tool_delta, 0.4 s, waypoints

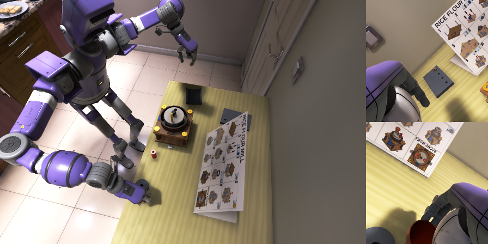R -170 851 195, 0 100 0, 94 0 -34, 46, tips 15 16 124, 24 77 125, 6 77 125, -10 41 61. L 27 622 756, -1 100 1, -89 -1 46, 21, tips 15 -22 124, 15 -71 125, 6 -44 74, -10 -40 66. Base. Camera 1786, 1 83 55, 100 -1 0

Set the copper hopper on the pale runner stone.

R500500493499500500486t501513498i499492499m500493499r500501496 L500500500500500500501t500500500i500500501m500500499r500500499 B500500500
